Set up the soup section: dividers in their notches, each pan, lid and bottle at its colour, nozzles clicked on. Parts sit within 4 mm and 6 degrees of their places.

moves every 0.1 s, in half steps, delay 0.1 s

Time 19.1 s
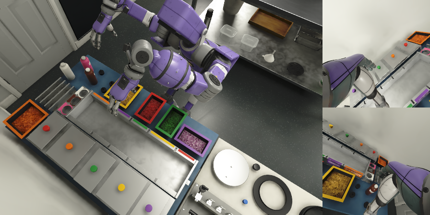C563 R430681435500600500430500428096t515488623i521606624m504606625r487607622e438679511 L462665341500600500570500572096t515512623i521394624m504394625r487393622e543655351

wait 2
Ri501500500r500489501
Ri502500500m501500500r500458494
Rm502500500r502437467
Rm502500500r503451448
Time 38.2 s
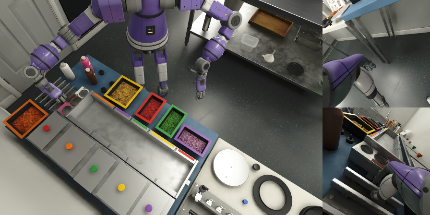C563 R354754391500600500583500444013t515533625i523561625m506560626r490541566e373694460 L564785429495597524482475595096t515512623i521394624m504394625r487393622e601685486

Rt500506500m500495500
Rt500501500i500495500m500494500
Rt500500499i500495500m500499500
Rt500505499i500499500m500498499
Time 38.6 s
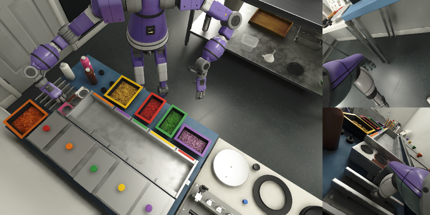C563 R354754391500600500583500444006t515535625i524556626m506555626r490541566e373694460 L564785429495597524482475595096t515512623i521394624m504394625r487393622e601685486

Rt501515496i499497498m500496497r500500498
Rt502523492i498493496m500492495r500500497
Rt503526489i498489495m499489494r500500497
Rt503525490r500500497
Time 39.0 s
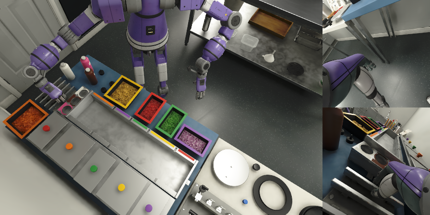C563 R354754391500600500583500444003t515537625i524555625m507555625r490541564e373694460 L564785429495597524482475595096t515512623i521394624m504394625r487393622e601685486

Rr500500497
Rr500500497
Rr500500497
R502496499
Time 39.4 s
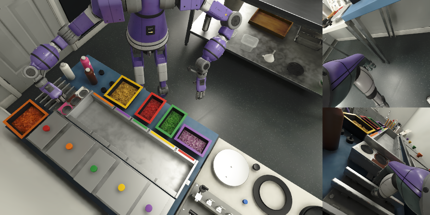C563 R354754391500600500583500444003t515537625i524555625m506555625r490541560e373694460 L564785429495597524482475595096t515512623i521394624m504394625r487393622e601685486

R502478499r500501497
R502454499
R503424498
R507406495r500501499
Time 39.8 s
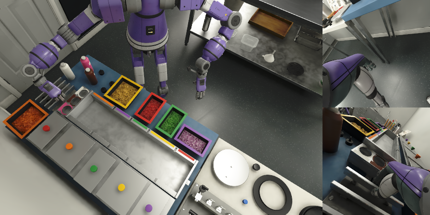C563 R354747391500600500583500444003t515538625i524555625m506555625r490542557e371692462 L564785429495597524482475595096t515512623i521394624m504394625r487393622e601685486

R519398489
R538404478501500502500
R560424464
R577450453501500502500
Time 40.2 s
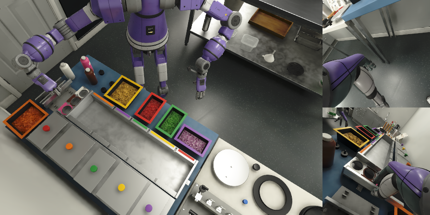C563 R360727387499600500583501444003t515538625i524555625m506555625r490543556e369687462 L564785429495597524482475595096t515512623i521394624m504394625r487393622e601685486

R588470444501500502500
R592486444501500502500
R594496443501500502500
R596498441501500502500
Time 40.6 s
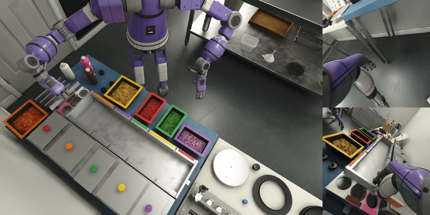C563 R378721376497600502583504444003t515538625i524555625m506555625r490543556e369686455 L564785429495597524482475595096t515512623i521394624m504394625r487393622e601685486

R596498441501500502500
R596498441500500503500
R594498443500500503500
R595498440
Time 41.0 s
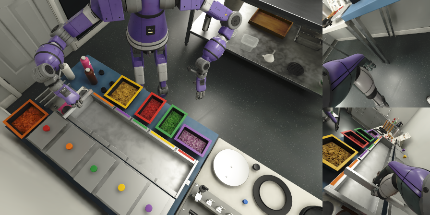C563 R398721364494600503582506444003t515538625i524555625m506555625r490543556e372686443 L564785429495597524482475595096t515512623i521394624m504394625r487393622e601685486

R596498439501500502500
R597498440501500502500
R596496441500500503500
R592496444500500503500
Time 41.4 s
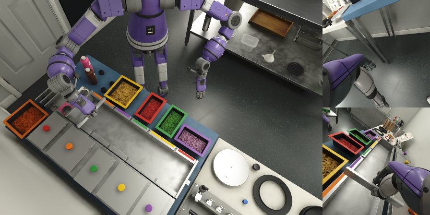C563 R418721351493600504582508444003t515538625i524555625m506555625r490543556e384689426 L564785429495597524482475595096t515512623i521394624m504394625r487393622e601685486

R594496443500500503500
R596498441500500503500
R597498443500500503500
R594498445500500503500
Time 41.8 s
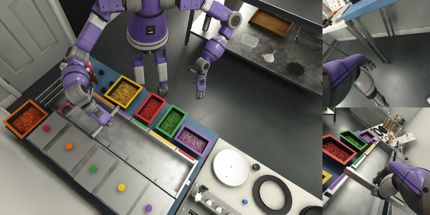C563 R437720338490599505582511444003t515538625i524555625m506555625r490543556e400689412 L564785429495597524482475595096t515512623i521394624m504394625r487393622e601685486

R592496444500500503500
R592496444500500503500
R592498444501500502500t503524490i497488495r500501499
R592506444501500502500
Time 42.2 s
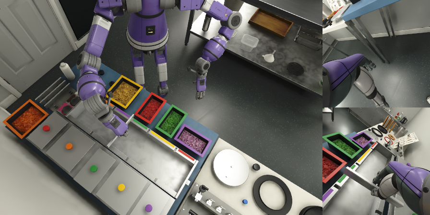C563 R457720326488599506582513444003t515538625i524555625m506555625r490543556e419683400 L564785429495597524482475595096t515512623i521394624m504394625r487393622e601685486

R575530454500500503500
R553554467
R527560483
R510550493
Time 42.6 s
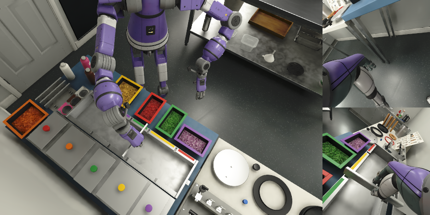C563 R471727317487599507582515444003t515538625i525555625m506555625r490544555e435677395 L564785429495597524482475595096t515512623i521394624m504394625r487393622e601686486

R499530498
R497512500500502500500
hold
hold
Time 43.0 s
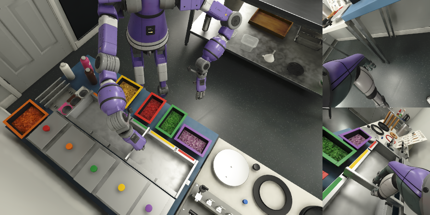C563 R472732317487599507581515444003t515538625i525555625m506555625r490544555e437678395 L564785429495597524482475595096t515512623i521394624m504394625r487393622e601685486

R498512501501500502500
R498526501501500504500
R500526500501500504500
R503518500
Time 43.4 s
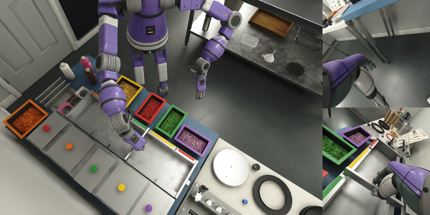C563 R471736317485599507581517444003t515538625i525555625m506555625r490544555e439678395 L564785429495597524482475595096t515512623i521394624m504394625r487393622e601685486

R504508502
R503504505502500499500
R506504501
R506504498500500497500
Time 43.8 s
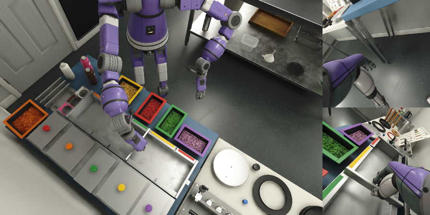C563 R472738318485599508581517444003t515538625i525555625m506555625r490544555e440677395 L564785429495597524482475595096t515512623i521394624m504394625r487393622e601686486

R502508499496500491500
R497512502491500484500
R492516503488500479500
R492514503486500480500t503519493i497491497m500493497
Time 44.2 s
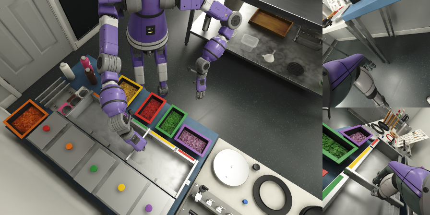C563 R472740318492600504582509443003t515537625i524554625m506555625r490544555e434684398 L564785429495597524482475595096t515512623i521394624m504394625r487393622e601685486

R497508502491500487500t501506498i499497499m500497499
Rt500499500i501500500m500501500
Rt500499500i501501500
R498504501t500499500i500502500m500502500
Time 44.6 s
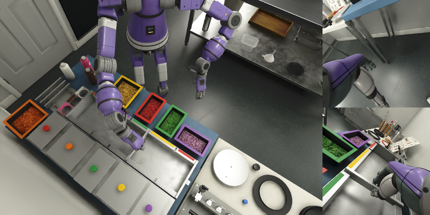C563 R472741318500600499582499443006t515535625i525555625m506556625r490544555e431688400 L564785429495597524482475595096t515512623i521394624m504394625r487393622e601685486

Rt500498500i500503500m500502500
Rt500495500i500506500m500506500r500499502
Ri499505500r500499505
Rt500498499r500499505
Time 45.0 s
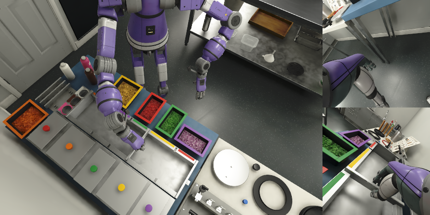C563 R472741318500600499582499443014t515532625i525560625m506560625r490543557e431688400 L564785429495597524482475595096t515512623i521394624m504394625r487393622e601685486

Rr500499505
Rr500499505
Rr500499504
Rr500499503
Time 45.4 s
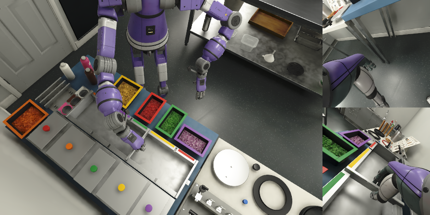C563 R472741318500600499582499443017t515531624i524562625m506562626r490541564e431688400 L564785429495597524482475595096t515512623i521394624m504394625r487393622e601685486

hold
hold
R500478500
R497454502
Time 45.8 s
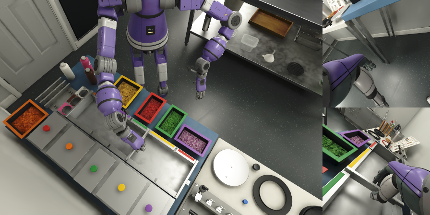C563 R472740318500600499582500443017t515531624i524562625m506562626r490540566e431688400 L564785429495597524482475595096t515512623i521394624m504394625r487393622e601686486

R478436513
R455436527i500501500m500501500
R430458543
R414484552
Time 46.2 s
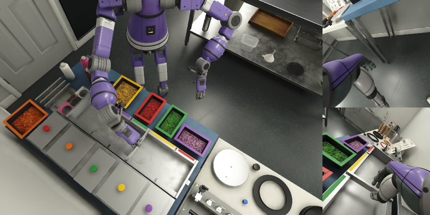C563 R463728323500600498582499443017t515531624i524563625m506563626r490540566e419690404 L564785429495597524482475595096t515512623i521394624m504394625r487393622e601685486

R408500556
R406502557
R406502557e414508554
R406504557
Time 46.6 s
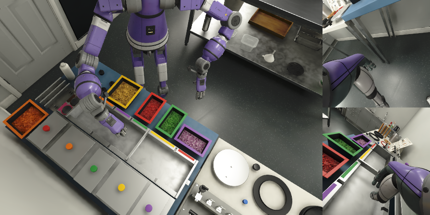C563 R444728335500600498582499443018t515531624i524563625m506563626r490540566e400695416 L564785429495597524482475595096t515512623i521394624m504394625r487393622e601685486

R405502556
R408502556
R408502556
R408504556503500500500
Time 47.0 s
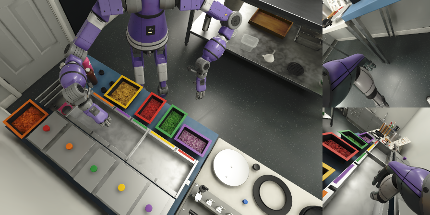C563 R424728348500600498582499443018t515531624i524563625m506563626r490540566e385693429 L564785429495597524482475595096t515512623i521394624m504394625r487393622e601685486

R405502556
R406504555
R408502556
R408502556
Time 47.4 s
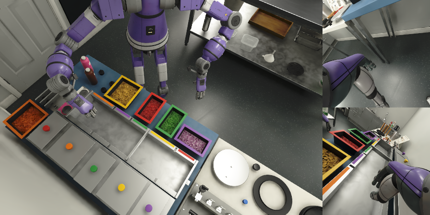C563 R404728360500600499582499443018t515531624i524563625m506563626r490540566e373688444 L564785429495597524482475595096t515512623i521394624m504394625r487393622e601685486

R406502557
R406504557
R408504556e488498548
R408504556
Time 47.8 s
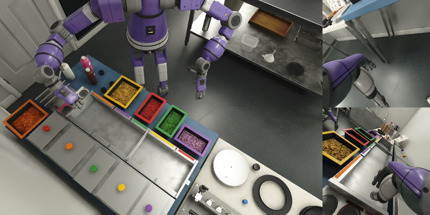C563 R384729372500600499582499443018t515531624i524563625m506563626r490540566e368685456 L564785429495597524482475595096t515512623i521394624m504394625r487393622e601685486

R408504556503500500500
R408504556
R406504557
R404506559
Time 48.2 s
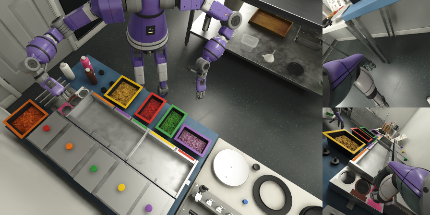C563 R365729384500600499582499443018t515531624i524563625m506563626r490540566e367685464 L564785429495597524482475595096t515512623i521394624m504394625r487393622e601685486

R406508557
R414516554
R439542539
R466570522
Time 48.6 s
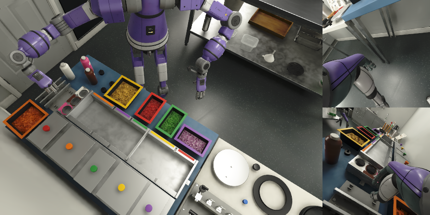C563 R348733395500600499582499443018t515531624i524563625m506563626r490540566e366684466 L564785429495597524482475595096t515512623i521394624m504394625r487393622e601685486

R487570509
R496552501
R500528500
hold
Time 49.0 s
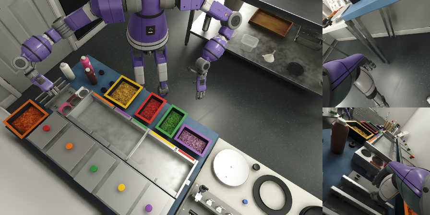C563 R346744396500600500582500443018t515531624i524563625m506563626r490540566e368687463 L564785429495597524482475595096t515512623i521394624m504394625r487393622e601685486

hold
hold
R502522499
R500542500t500502500i500498500m500497500
R500548500t500504499i500497499m500497499
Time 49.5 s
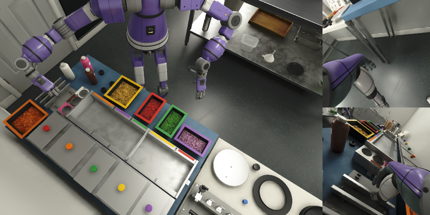C563 R346747396500600500582500443017t515531624i524563625m506563626r490540566e369688462 L564785429495597524482475595096t515512623i521394624m504394625r487393622e601686486

R500536500t500501500i500498500m500498500
R500522500t500505499i499497499m500497499
Rt501512496i499494498m500494497r500500497
Rt500501500i500499500m500499500r500499500
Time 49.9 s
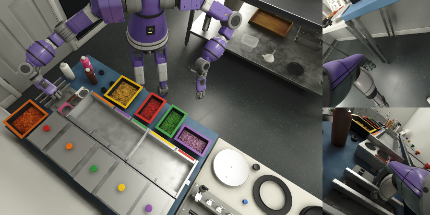C563 R346754396500600500582500443009t515535623i523559625m506559625r490540566e370690460 L564785429495597524482475595096t515512623i521394624m504394625r487393622e601686486

Rt500495501m500500501r500500501
Rt500502500i500501500m500499500r500500501
Rt501513496i499495498m499494497r500501498
Rt502521492i499491497m499491496r500500497
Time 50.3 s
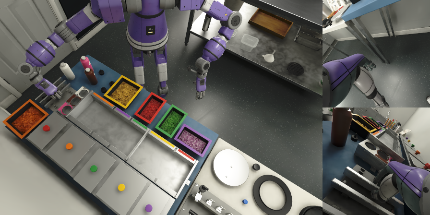C563 R346754396500600500582500443007t515536623i523558624m506557624r490540565e370690460 L564785429495597524482475595096t515512623i521394624m504394625r487393622e601686486

Rt502518493r500500497
Rm500492496r500500497
Rt502517493m500491496r500500497
Rt502518493i498493497r500500497
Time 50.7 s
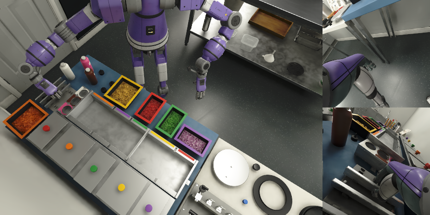C563 R346754396500600500582500443003t515538623i524556624m506556624r490541561e370690460 L564785429495597524482475595096t515512623i521394624m504394625r487393622e601685486

Rr500501497
hold
hold
R502478499i499493498r500501498
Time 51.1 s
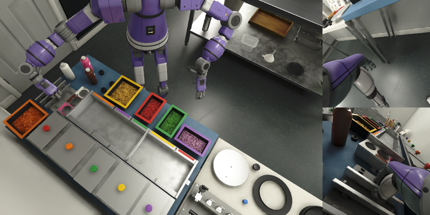C563 R346754396500600500582500443003t515538623i523556624m506556624r490541558e370690460 L564785429495597524482475595096t515512623i521394624m504394625r487393622e601685486

R502454499
R507426495
R515408490e481470521
R530404481e483470517
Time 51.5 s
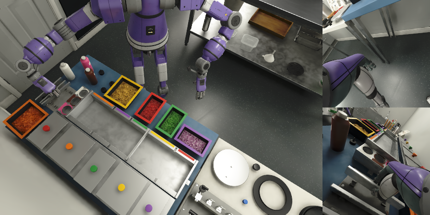C563 R347742396500600500582500443003t516539623i523557625m506556624r490542556e367685465 L564785429495597524482475595096t515512623i521394624m504394625r487393622e601686486

R547412473
R565426461
R578448454
R586468448500500500500
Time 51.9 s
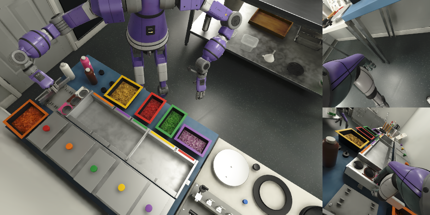C563 R358725389499600500582501443003t516539623i523557625m506556624r490542556e366683465 L564785429495597524482475595096t515512623i521394624m504394625r487393622e601686486

R589484446
R591494445500498500500
R592498444
R592500444500500500500i499491496r500501500e499480457
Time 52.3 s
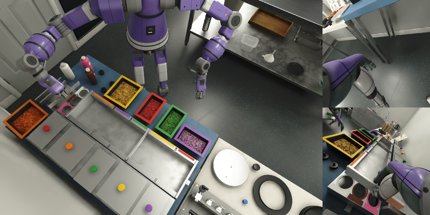C563 R377722377498600501583502444003t516539623i523557625m506556624r490542556e366681458 L564785429495597524482475595096t515512623i521394624m504394625r487393622e601686486

R592500444
R592500444498500501500
R594500443
R591500442
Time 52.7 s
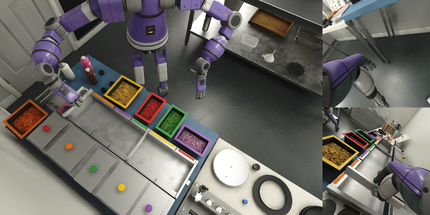C563 R396722365497600501583503444003t516538623i523556624m506556624r490543556e367678446 L564785429495597524482475595096t515512623i521394624m504394625r487393622e601685486

R593500441
R594500443
R594500443498500501500
R592498444
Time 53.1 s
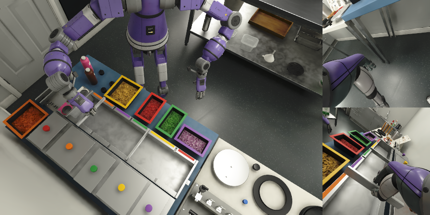C563 R416722353497600501583503444003t516538623i523556624m506556624r490543556e378685431 L564785429495597524482475595096t515512623i521394624m504394625r487393622e601685486

R592498444
R594498445500500500500
R590504448
R581520452498500501500
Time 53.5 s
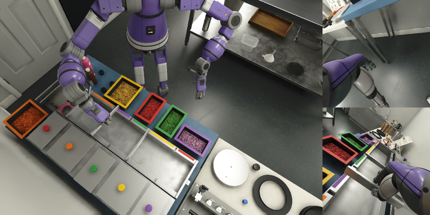C563 R436722341497600502583504444003t516538623i523556624m506556624r490543556e393689417 L564785429495597524482475595096t515512623i521394624m504394625r487393622e601685486

R564540462
R538548478
R511542492
R499526498
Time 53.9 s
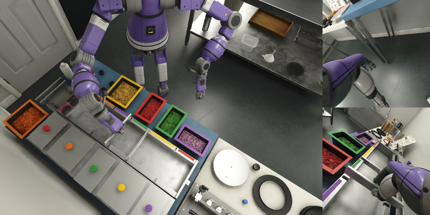C563 R447730334496600501583504444003t516538623i523556624m506556624r490543556e402692413 L564785429495597524482475595096t515512623i521394624m504394625r487393622e601685486

hold
hold
hold
R498512501499498498500
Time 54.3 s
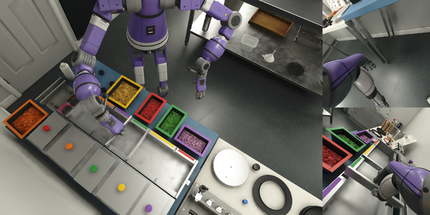C563 R447732334496600501583504444003t516538623i523556624m506556624r490543556e402692413 L564785429495597524482475595096t515512623i521394624m504394625r487393622e601685486

R497524502500494497500
R498526504t501517493
R500514500
R502508503
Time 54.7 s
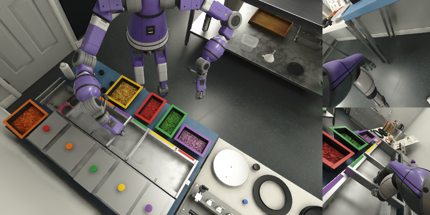C563 R447737334497600501584503446003t516538623i523556624m506556624r490543556e402694414 L564785429495597524482475595096t515512623i521394624m504394625r487393622e601685486

R505504507502500499500
R507506503
R506508498500500497500
R500508497494500492500
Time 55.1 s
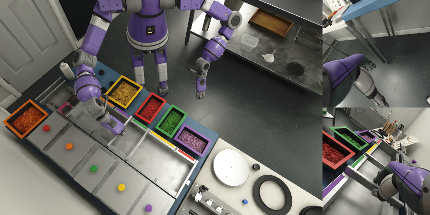C563 R448738335498600502584502446003t515538623i523556624m506556624r490543556e403694414 L564785429495597524482475595096t515512623i521394624m504394625r487393622e601686486

R496512501490500485500
R492516503486500480500
R493516505488500479500t501514495i499494498m499494497
R497512502t500505498i500498499m500498499
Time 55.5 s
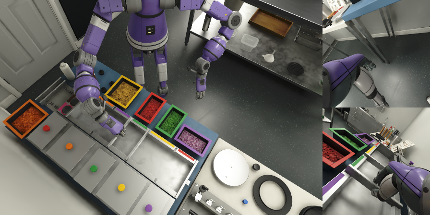C563 R447740335509599494584489446003t515538623i523556624m506556624r490543556e400698419 L564785429495597524482475595096t515512623i521394624m504394625r487393622e601686486

R498504501498500497500t500499500i500500499m500501500
Rt500498500i500501500
Rt500498500i500502500m500502500
hold
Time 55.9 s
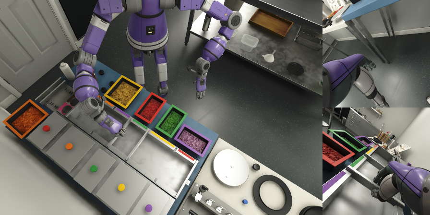C563 R447741335512599492583485447007t515536623i524558624m506557624r490543556e400699420 L564785429495597524482475595096t515512623i521394624m504394625r487393622e601685486

Rt500499500
Rt500498500m500502500r500499502
Rt500498501i500501501m500503501r500499505
Rt500497501i500502501r500499505
Ri500502501m500502501r500499505
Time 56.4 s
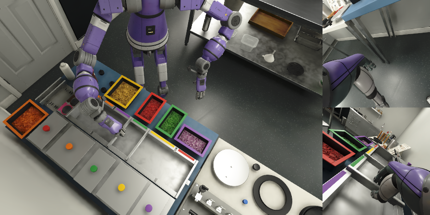C563 R447741335512599492583485446012t515533624i524560624m506561625r490542560e400699420 L564785429495597524482475595096t515512623i521394624m504394625r487393622e601685486

R500496500r500499504
R500478500i500501500r500499504
R494458502t500498500i500502500m500502500r500499503
R473448514
